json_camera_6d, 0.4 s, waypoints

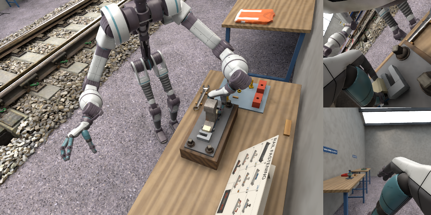R -411 236 1050, 25 96 -14, -70 8 -71, 119, tips 21 -14 152, 30 130 154, 6 130 155. L 320 14 1240, 0 88 47, 87 24 -44, 19, tips 21 -30 153, 23 -85 155, 9 -56 79. Base. Camera 1112, -17 -68 -71
{"right": {"position": [-0.411, 0.236, 1.050], "rotation": [0.671, -0.273, -0.690, -0.699, 0.079, -0.711], "gripper": 0.119, "thumb": [0.021, -0.014, 0.152], "index": [0.030, 0.130, 0.154], "middle": [0.006, 0.130, 0.155]}, "left": {"position": [0.320, 0.014, 1.240], "rotation": [0.500, -0.406, 0.765, 0.866, 0.239, -0.439], "gripper": 0.019, "thumb": [0.021, -0.030, 0.153], "index": [0.023, -0.085, 0.155], "middle": [0.009, -0.056, 0.079]}, "base": [0.000, 0.000, 0.000]}

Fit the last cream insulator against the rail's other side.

{"right": {"position": [-0.411, 0.236, 1.050], "rotation": [0.671, -0.273, -0.690, -0.699, 0.078, -0.711], "gripper": 0.119, "thumb": [0.021, -0.014, 0.152], "index": [0.030, 0.130, 0.154], "middle": [0.006, 0.130, 0.155]}, "left": {"position": [0.321, 0.018, 1.244], "rotation": [0.500, -0.406, 0.765, 0.866, 0.237, -0.440], "gripper": 0.004, "thumb": [0.024, -0.048, 0.149], "index": [0.026, -0.068, 0.151], "middle": [0.009, -0.055, 0.080]}, "base": [0.000, 0.000, 0.000]}
